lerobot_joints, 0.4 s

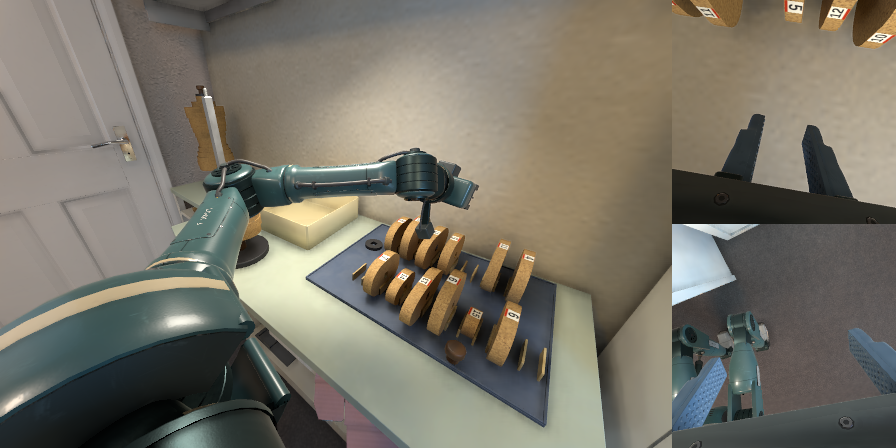R joints 0 106 30 121 -60 106 -141, 301 -358 222, 0 0 -100, 0 -100 0, 110. L joints 99 61 -88 112 38 -62 -115, 608 286 233, 92 7 -38, -5 100 6, 35. Torso joints 249. Base. Head 50 28. Camera 88 70 425, 57 68 -47, 77 -64 0
{"right_j1.pos": -0.1, "right_j2.pos": 105.9, "right_j3.pos": 29.8, "right_j4.pos": 120.5, "right_j5.pos": -60.2, "right_j6.pos": 105.9, "right_j7.pos": -141.0, "right_grip.pos": 100, "left_j1.pos": 99.2, "left_j2.pos": 61.2, "left_j3.pos": -88.5, "left_j4.pos": 112.1, "left_j5.pos": 37.5, "left_j6.pos": -62.0, "left_j7.pos": -115.4, "left_grip.pos": 32, "t1.pos": 248.9, "forward.pos": 0.0, "left.pos": 0.0, "turn_left.pos": 0.0, "pan.pos": 50.0, "tilt.pos": 28.1}

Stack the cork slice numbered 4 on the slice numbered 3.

{"right_j1.pos": 0.0, "right_j2.pos": 105.9, "right_j3.pos": 29.8, "right_j4.pos": 120.5, "right_j5.pos": -60.2, "right_j6.pos": 105.9, "right_j7.pos": -141.0, "right_grip.pos": 100, "left_j1.pos": 100.2, "left_j2.pos": 39.9, "left_j3.pos": -87.5, "left_j4.pos": 91.1, "left_j5.pos": 53.8, "left_j6.pos": -71.8, "left_j7.pos": -118.3, "left_grip.pos": 32, "t1.pos": 249.0, "forward.pos": 0.0, "left.pos": 0.0, "turn_left.pos": 0.0, "pan.pos": 49.9, "tilt.pos": 28.0}
